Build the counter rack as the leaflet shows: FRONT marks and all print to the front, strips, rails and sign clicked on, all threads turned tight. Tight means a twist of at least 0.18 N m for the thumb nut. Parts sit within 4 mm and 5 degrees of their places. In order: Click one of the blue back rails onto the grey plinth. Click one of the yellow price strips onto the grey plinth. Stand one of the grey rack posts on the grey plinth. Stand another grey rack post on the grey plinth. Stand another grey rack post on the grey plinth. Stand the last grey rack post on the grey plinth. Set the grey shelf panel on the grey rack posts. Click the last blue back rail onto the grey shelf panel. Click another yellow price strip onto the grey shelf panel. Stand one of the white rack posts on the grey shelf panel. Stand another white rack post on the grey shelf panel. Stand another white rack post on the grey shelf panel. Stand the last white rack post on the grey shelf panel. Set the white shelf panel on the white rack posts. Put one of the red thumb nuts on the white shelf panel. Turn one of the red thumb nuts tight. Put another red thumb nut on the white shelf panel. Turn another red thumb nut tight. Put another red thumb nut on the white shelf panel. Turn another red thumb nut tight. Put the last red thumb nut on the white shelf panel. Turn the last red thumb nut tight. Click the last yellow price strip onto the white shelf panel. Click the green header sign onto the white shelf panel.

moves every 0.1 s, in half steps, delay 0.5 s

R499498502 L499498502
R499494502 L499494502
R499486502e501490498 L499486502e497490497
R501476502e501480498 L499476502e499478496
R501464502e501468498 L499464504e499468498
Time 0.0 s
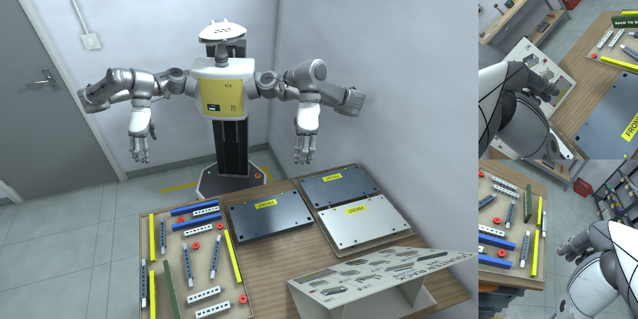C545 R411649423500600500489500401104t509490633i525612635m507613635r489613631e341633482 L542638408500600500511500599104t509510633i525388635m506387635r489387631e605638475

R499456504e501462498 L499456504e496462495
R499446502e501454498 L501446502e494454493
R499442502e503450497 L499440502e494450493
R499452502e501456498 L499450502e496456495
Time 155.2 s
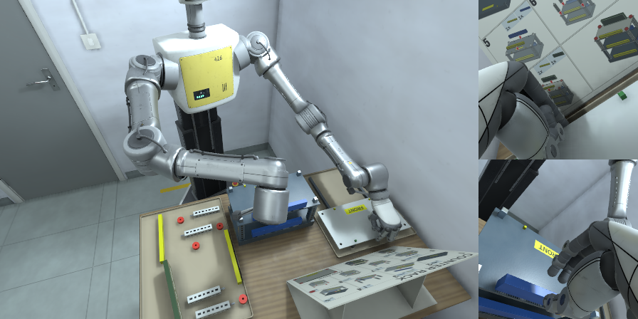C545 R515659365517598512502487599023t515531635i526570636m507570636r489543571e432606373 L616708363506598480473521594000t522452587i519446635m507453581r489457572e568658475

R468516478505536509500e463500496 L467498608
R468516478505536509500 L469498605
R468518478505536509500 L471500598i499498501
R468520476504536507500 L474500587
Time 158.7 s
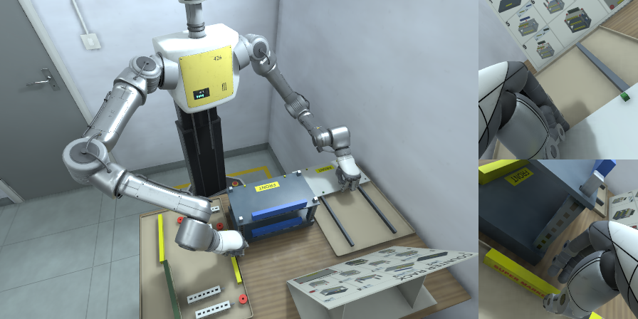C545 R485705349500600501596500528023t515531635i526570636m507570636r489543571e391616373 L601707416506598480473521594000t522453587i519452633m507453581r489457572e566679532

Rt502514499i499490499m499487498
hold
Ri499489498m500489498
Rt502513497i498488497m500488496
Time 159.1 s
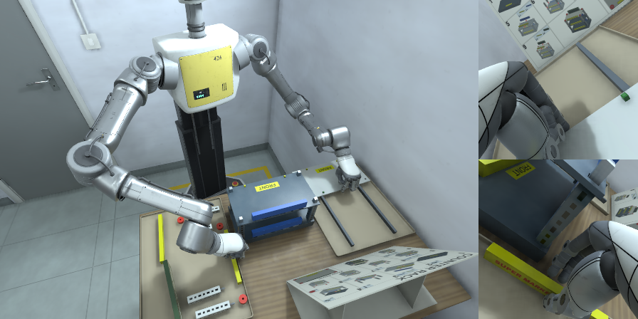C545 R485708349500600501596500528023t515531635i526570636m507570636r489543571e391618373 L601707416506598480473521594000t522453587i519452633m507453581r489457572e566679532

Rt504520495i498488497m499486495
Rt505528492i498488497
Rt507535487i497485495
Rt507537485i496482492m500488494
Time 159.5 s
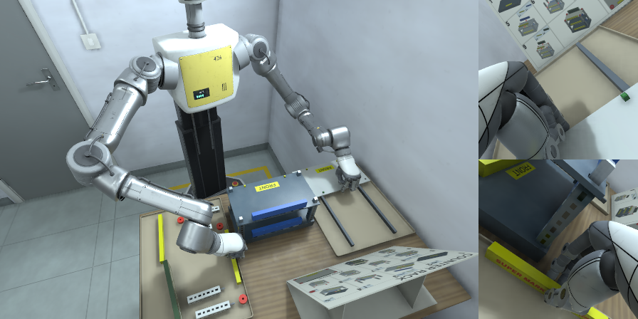C545 R485707349500600500596500528010t516537635i525563636m506563636r489543571e391618373 L601707416506598480473521594000t522453587i519452633m507453581r489457572e566679532

Rt508537485
hold
hold
R499486502
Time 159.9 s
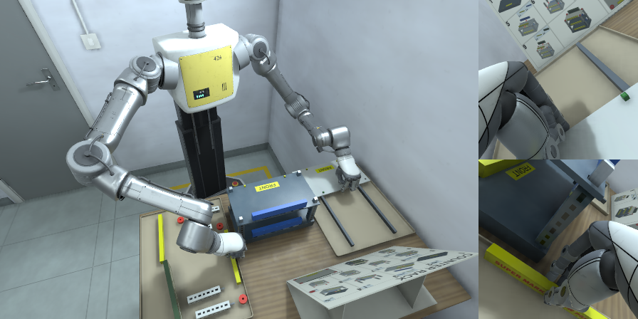C545 R485707349500600500596500528008t516537636i526561637m506561637r489543571e391617373 L601707416506598480473521594000t522453587i519451633m507453581r489457572e566679532

R499470502
R500446500509504502500
R500428500516508504500e505468494
R501406498524512510500e514452492
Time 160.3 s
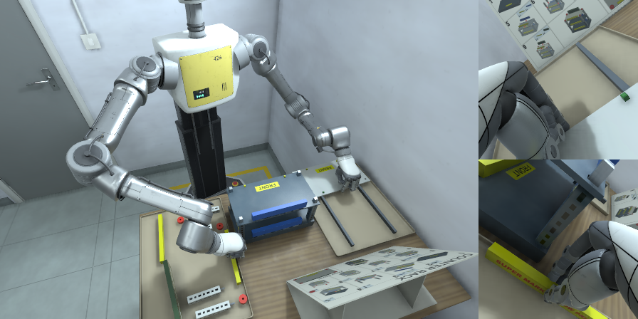C545 R485707349500600500596500528008t516538636i523562636m507562637r489543571e391617373 L601707416506598480473521594000t522453587i519452633m507453581r489457572e566679532

R503392497527516515500e522444489
R506384498527520519500e524438491 Le503502495
R506386498521524523500e525434493
R506388498516526525500e528428496
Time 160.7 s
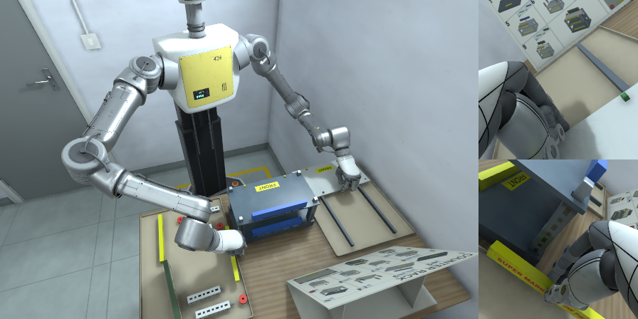C545 R485700349499600504597500526008t516538636i523563636m507562637r489543571e390615372 L601707416506598480473521594000t522453587i519452633m507453581r489457572e566679532

R505398503510528526500
R509402503505530525500
R515412508501532523500
R523438522496534520500
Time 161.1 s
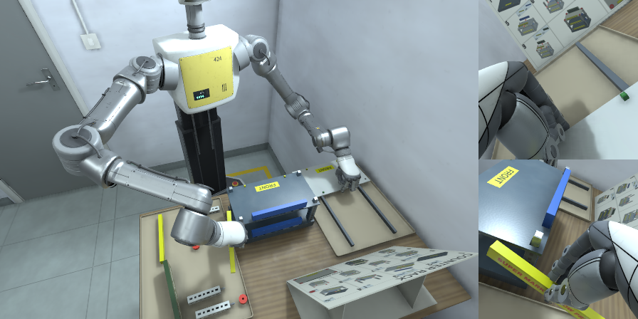C545 R486678349490597522599507514008t516538636i523563636m507562637r489543571e392603371 L601707416506598480473521594000t522453587i519452633m507453581r489457572e566679532

R532468536493534519500e531448505
R535498548491534517500
R535520554490534515500
R532530557487534512500
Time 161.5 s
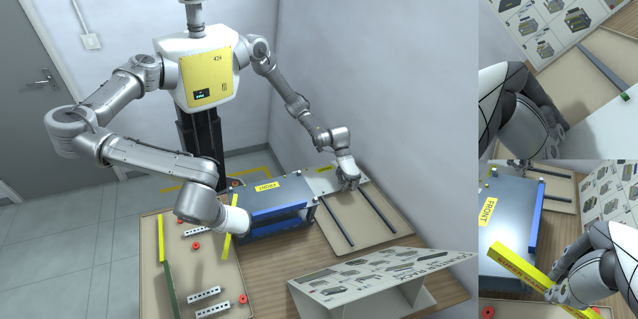C545 R487657349479592532597524494008t516538636i523563637m507562637r489543571e396588371 L601707416506598480473521594000t522453587i519452633m507453581r489457572e566679532

R528526558486536508500
R526522561485536506500
R527518563483536505500
R528516565482536503500
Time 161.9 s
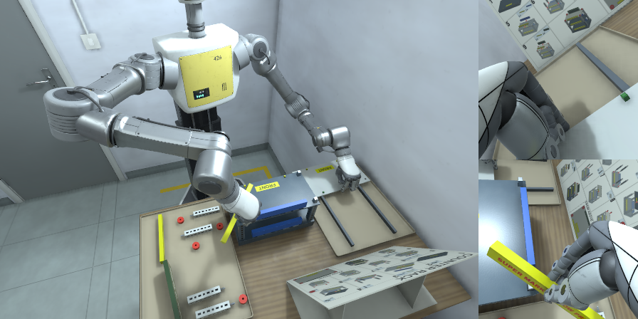C545 R494652357474591533588536469008t516538636i523563637m507562637r489543571e401576372 L601707416506598480473521594000t522453587i519452633m507453581r489457572e566679532

R526514565481536499500
R526514567480534497500
R527512569480534496500
R525512572479534492500
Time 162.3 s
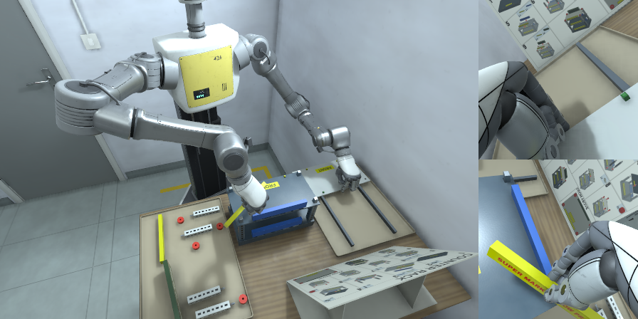C545 R500658369476592530575537445008t516538636i523563637m507562637r489543571e407572373 L601707416506598480473521594000t522453587i519452633m507453581r489457572e566679532

R526512574480532489500e574512509
R525514576480530489500
R524514574482526489500
R521514563484520488500
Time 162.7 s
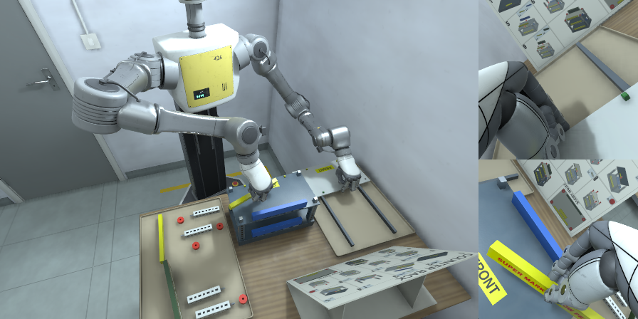C545 R506661382483596521558527423008t516538636i523563637m507562637r489543571e416572373 L601708416506598480473521594000t522453587i519452633m507453581r489457572e566679532

R516514547488516489500
R507516529492510494500
R501518516497506497500
hold
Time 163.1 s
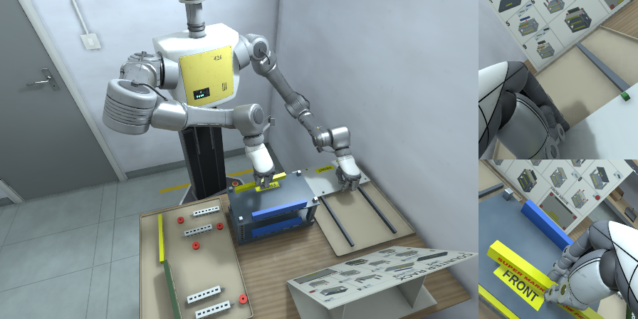C545 R513664397493599509540511409008t516538636i523563637m507562637r489543571e432574375 L601708416506598480473521594000t522453587i519452633m507453581r489457572e566679532

hold
R496500501
hold
hold
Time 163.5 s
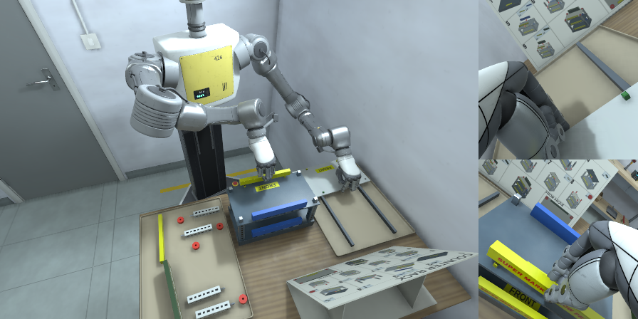C545 R516668405500600501531501405008t516538636i523563637m507562637r489543571e444579378 L601708416506598480473521594000t522453587i519452633m507453581r489457572e566679532

hold
R496498499
R495498497
hold
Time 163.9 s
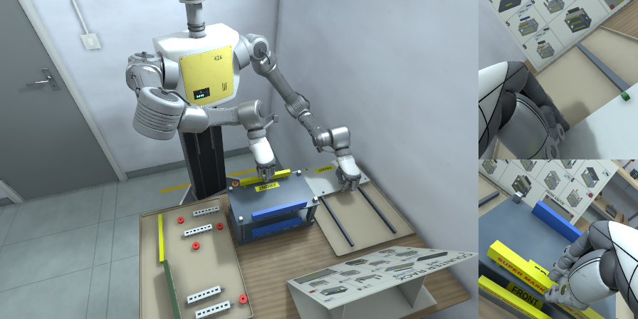C545 R517669406501600502530501405008t516538636i523563637m507562637r489543571e445581378 L601708416506598480473521594000t522453587i519452633m507453581r489457572e566679532

hold
hold
R498500501498498501500
R498502501496494501500
R498502501496492501500
